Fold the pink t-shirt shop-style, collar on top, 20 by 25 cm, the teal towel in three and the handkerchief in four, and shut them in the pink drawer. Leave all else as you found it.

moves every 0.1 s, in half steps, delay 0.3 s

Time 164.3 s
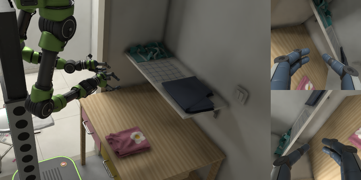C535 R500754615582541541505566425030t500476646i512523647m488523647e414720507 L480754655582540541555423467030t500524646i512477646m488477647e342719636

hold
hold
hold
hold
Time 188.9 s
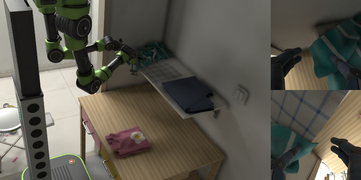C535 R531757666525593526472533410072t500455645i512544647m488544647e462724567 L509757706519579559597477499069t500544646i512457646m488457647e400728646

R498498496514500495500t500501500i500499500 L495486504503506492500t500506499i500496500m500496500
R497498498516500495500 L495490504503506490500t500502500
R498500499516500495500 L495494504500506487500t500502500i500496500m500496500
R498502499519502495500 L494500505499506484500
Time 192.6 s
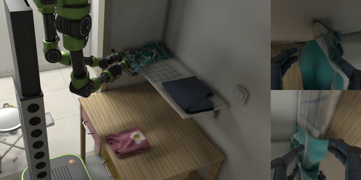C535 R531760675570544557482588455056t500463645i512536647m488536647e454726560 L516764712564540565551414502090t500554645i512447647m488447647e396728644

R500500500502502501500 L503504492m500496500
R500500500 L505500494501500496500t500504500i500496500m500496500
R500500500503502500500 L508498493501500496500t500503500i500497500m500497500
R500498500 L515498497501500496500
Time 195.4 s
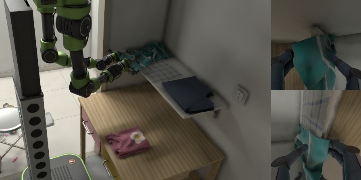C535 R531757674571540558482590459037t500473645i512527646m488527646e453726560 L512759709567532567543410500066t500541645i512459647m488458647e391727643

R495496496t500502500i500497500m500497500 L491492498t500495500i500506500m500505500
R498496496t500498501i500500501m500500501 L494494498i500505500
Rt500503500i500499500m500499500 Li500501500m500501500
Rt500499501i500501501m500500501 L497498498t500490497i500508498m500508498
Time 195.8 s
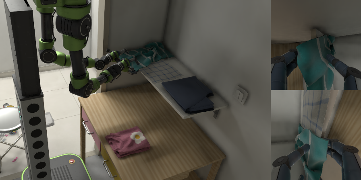C535 R530757674571539558482590460029t500477644i512523646m488523646e453727559 L510758709567531567542409501049t500532645i512467647m488467647e389727642

Lt500499500i500502500m500503500
Lt500495499i500505499m500504499
Rt500499500 Lt500504502i500498501m500498501
Lt500503501
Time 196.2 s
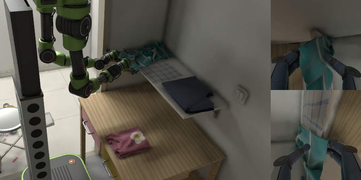C535 R530757674571539558482590461028t500478645i512523646m488523646e453727559 L509757709567531568541409501037t500527645i512473646m488473646e388727641

Rt500502499i500498499m500498499 Lt500501500i500500501m500500501
Rt500506499i500495499m500495499 Lt500495499i500504499m500503499
R498500496t500502500i500498500m500498500 L497500498t500496500i500504500m500505500
Rt500505499i500495499m500495499 L496500499t500495499i500505499m500505499
R498502496t500500501i500499500m500499500 Lt500500501i500501501m500500501
R498500496t500502499i500498499m500498499 L496500499t500499500i500501500m500501500
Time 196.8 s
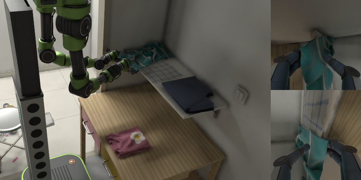C535 R530757674571539558482590461026t500478645i512522646m488521647e453727559 L509757709567531568541409501032t500525645i512476647m488475646e388727641

R498502496t500508497i500494498m500493498 Lt500493498i500506498m500506498
R498500496t500504500i500496500m500496500 L496500499t500496500i500505500m500505500
R498500496 Lt500497501
R498500496t500500502i500498501m500498501 L496500499t500499501i500503501m500502501
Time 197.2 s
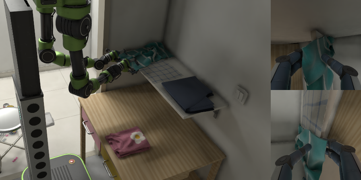C535 R530757673571539558482590460021t500481645i512519646m488518646e453727559 L508758709567531568541409501026t500522645i512479647m488478646e388727641

R498502496t500503501i500497501m500497501 Lt500497501i500504501m500504501
Ri500496501m500496501 L496500499t500496500i500505500m500504500
R498500496497500500500t500504500i500496500m500496500 Lt500496500i500505500m500505500
R496500495t500505500i500495500m500494500 L496500499499498502500t500495500i500506500m500505500
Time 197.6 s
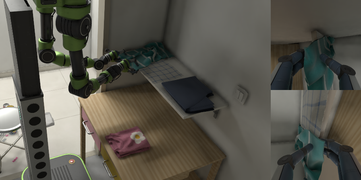C535 R530757673571539558482590461012t500485645i512515646m488514646e453727558 L508758709567531568541409501017t500517645i512484647m488483646e388727641

Rt500505500i500494500m500494500 Lt500495500i500506500m500505500
Rt500505500m500494500 Lt500495500i500506500m500505500
Rt500502499i500494499m500493499 Lt500495500i500506500m500505500
Ri500493499m500492499 Lt500495500i500506499m500505500
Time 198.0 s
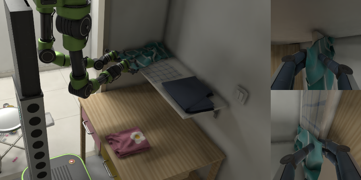C535 R530758673571540558482590460004t500489646i512511647m488510647e453727558 L507758709566531568542409501007t500513645i512489647m488488647e388727641

Ri500493499 Lt500494500i500507499m500506500
Ri500493499 Lt500498499m500506499
Rt500514494i500491495m500491495 Lt500494497i500507497m500504498
Rt500523489i500485492m500484491 Lt500483492i500514493m500512494
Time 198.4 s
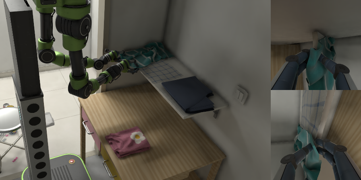C535 R530758672571540557482590459002t500487647i512506648m488505648e452727558 L507758709566532568542409502000t500509647i512493648m488493648e387727641

Rt500528485i500481489m500480489 Lt500475487i500520490m500518491
Rt500521490i500486492m500485492 L498500499t500472483i500523487m500521489
Rt500516494i500490495m500489495 Lt500473484
Rt500515494
hold
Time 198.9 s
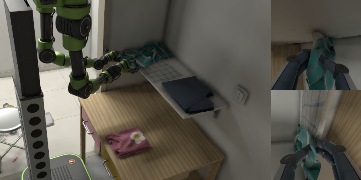C535 R530758672571540557482590459000t500488646i512505647m488504647e452727558 L507758709566532568542409502000t500508646i512494648m488495647e387727641

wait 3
R500490497503500500500 L500488497501502498500
R500480497 L500478497
R500470497503498500500 L500468497500502497500
R500464500501496498500 L502464497498502496500
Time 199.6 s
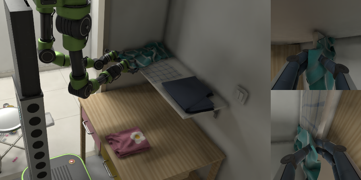C535 R530758672571540557482590459000t500488646i512506647m488504648e452727558 L507759709566532568542409502000t500508646i512495648m488496647e388727641

R501462498502496497500 L502460497497504498500
R501458498502496497500 L502458497498504499500
R502456497 L504454498498504499500
R504452498502496497500 L505452496500504497500
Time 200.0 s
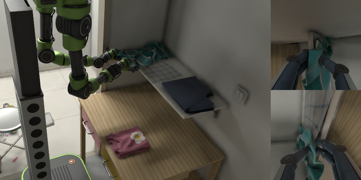C535 R530754672571539559483590460000t500488646i512506647m488504648e452727556 L508754709567531567541409501000t500508646i512495648m488496647e386727641

R507450498 L507450498500504497500
R508450496502496497500 L508450496498504499500
R509448494501496498500 L511448498498504499500
R513448493 L513448500498506499500
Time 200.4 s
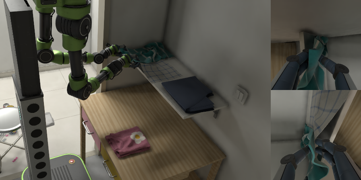C535 R531746672570537561485591461000t500488646i512506647m488504648e451727555 L509746709569531565540408501000t500508646i512495648m488496647e385727640

R517446491500498497500 L514448498496506499500
R520448490500498497500 L516450499496506499500
R520448490500498497500 L516450499496506499500
R522450491500498497500 L517454501496506499500
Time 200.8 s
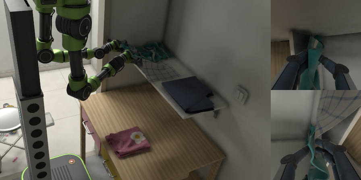C535 R533737672569536563487591461000t500488646i512506647m488504648e451727554 L511737709571531563539408501000t500508646i512495648m488496647e385727640

R522452491 L517456501496506499500
R521456489498498499500 L517458501496506499500
R520460490498498499500 L516462499496506499500
R517464491498498499500 L513466500497506500500
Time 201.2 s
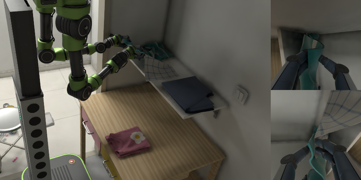C535 R537728671569536563489591461000t500488646i512506647m488504648e452727554 L514728709574533559539408503000t500508646i512495648m488496647e387727640

R510476493 L508478499497504500500
hold
hold
hold
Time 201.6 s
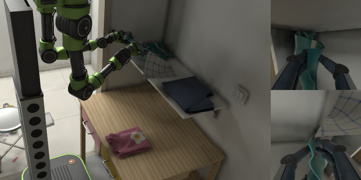C535 R541721669568536564490591460000t500488646i512506647m488504648e453727555 L517722709576535555539408504000t500508646i512495648m488496647e390727642

hold
hold
hold
R496508499 L497506498502498501500
R492518501 L494514498
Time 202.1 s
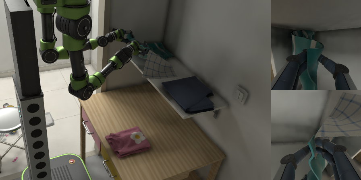C535 R542719669568536564490591460000t500488646i512506647m488504648e453727555 L518720710576535554539408504000t500508646i512495648m488496647e391727642

R490528503499502502500 L492522497502496501500
R488530503500502503500 L492524497
R488534503500502503500 L492528497503496500500
R486538505500502503500 L491530498
R486540505 L491532498502496501500
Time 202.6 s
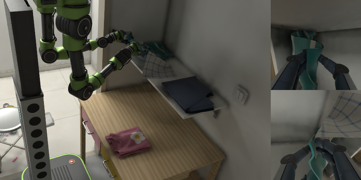C535 R541722669568536564490591459000t500488646i512506647m488504648e453727555 L518723710575535556540408504000t500508646i512495648m488496647e390727642

R486542505499502502500 L491534498502496501500
R486544505499502502500 L491534498503496500500
R486544505499502502500 L491534498504496501500
R485544506499502504500 L491534498504496501500
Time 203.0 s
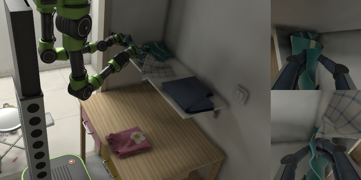C535 R539729670569537563488591460000t500488646i512506647m488504648e453727555 L516728710574534558540408504000t500508646i512495648m488496647e389727641

R485544506498502503500 L491534498503496502500
R485542506499502502500 L491534498503496502500
R486540505499504502500 L492532497
R488536503 L492530497503498500500
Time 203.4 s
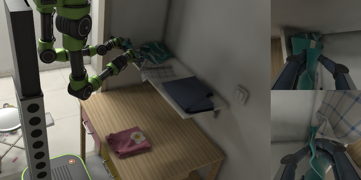C535 R537737672569539561486590459000t500488646i512506647m488504648e452727555 L515735710572534560540408503000t500508646i512495648m488496647e388727641

R489534504499502502500 L494526498503498500500
R490530503 L494524498
R490526503 L494520498503498500500
R493518500 L496514499502498501500
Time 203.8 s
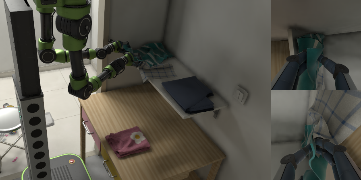C535 R534745673569540560484590459000t500488646i512506647m488504648e453727556 L514741709571533562541409502000t500508646i512495648m488496647e388727641

R496508499
hold
hold
hold
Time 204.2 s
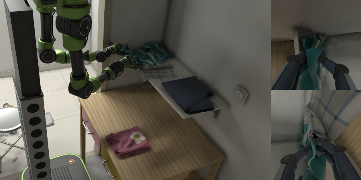C535 R533750674570540559484590459000t500488646i512506647m488504648e453727557 L513745710570532564541409501000t500508646i512495648m488496647e388727641

R497496500t500514494i500490495m500490495
R498494503t500509496i500496497m500497497
R498492503t500500499i500505499m500506499
R498492503501500498500i500504499
R498490503t500493500i500510500m500511500
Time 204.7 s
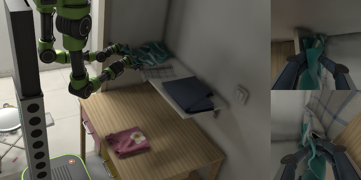C535 R533750674570540559483589458000t500488646i512506647m488504648e453727558 L513745710570533564541409501000t500508646i512495648m488496647e388727641

R498492503t500492500i500508500m500509500
Rt500495500i500505500m500506500
R498496499
hold
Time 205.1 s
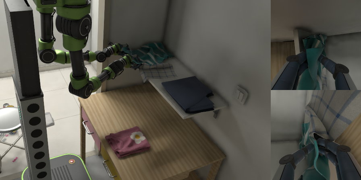C535 R533749675570540560484590459011t500485646i512513646m488513647e453727558 L513745710570533564541409501000t500508646i512495648m488496647e388727641

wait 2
R496498499
R493496502t500501500m500499500
R492496501501498498500
R493496500
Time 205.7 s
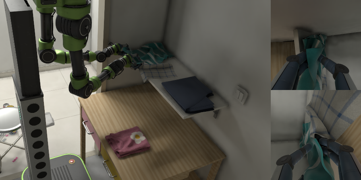C535 R533749675570540560484590459018t500482645i512516646m488517647e453727558 L513745710570533564541409501000t500508646i512495648m488496647e388727641

R494498498t500503499i500497499m500497499
Rt500503500i500497500m500496500
R497500498t500504500i500496500m500496500
R495502496t500503499i500498499m500498499
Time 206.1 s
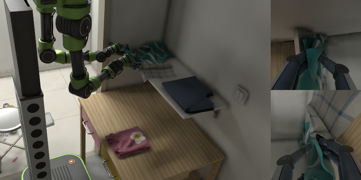C535 R532748676570539560485590459016t500483645i512516646m488516647e453727558 L513745710570533564541409501000t500508646i512495648m488496647e388727641

R496504495499500502500t500511495i500492497m500492496
R496504495t500504500i500496500m500496500
R496502495t500501502i500498502
Rt500495502i500499502
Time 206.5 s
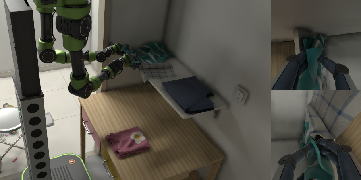C535 R531748675570539560485590459009t500487645i512513646m488512646e453727558 L513745710570533564541409501000t500508646i512495648m488496647e388727641

Ri500496501m500496501
Ri500494500m500495500
Ri500494499m500495500
Ri500494499m500494499
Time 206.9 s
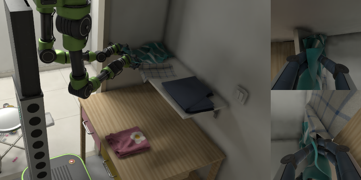C535 R531749675569540560484590459003t500489645i512510647m488509646e453727557 L513745710570533564541409501000t500508646i512495648m488496647e388727641

Rt500502499i500498499m500498499
Rt500511495i500492496m500492496
Rt500520490i500485492m500486492
Rt500524488i500482490m500482490
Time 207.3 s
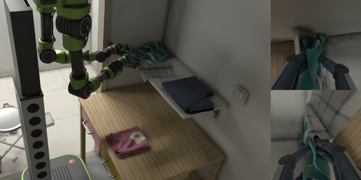C535 R531749675569540560484590459002t500485646i512504647m488504647e453727557 L513745710570533564541409501000t500508646i512495648m488496647e388727641

Rm500483491
hold
R500496497 L498496496
R500486497 L500488497
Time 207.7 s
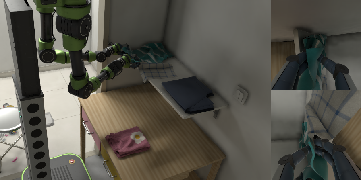C535 R531749675569540560484590459000t500487644i512504646m488502645e453727557 L513745710570533564541409501000t500508646i512495648m488496647e388727641

R502476497503498500500 L500480497500502497500
R504470495 L500474497
R504466495503496500500 L500472497498502499500
R502462494 L500472497498502499500
R504462495501496498500 L500470497497502498500
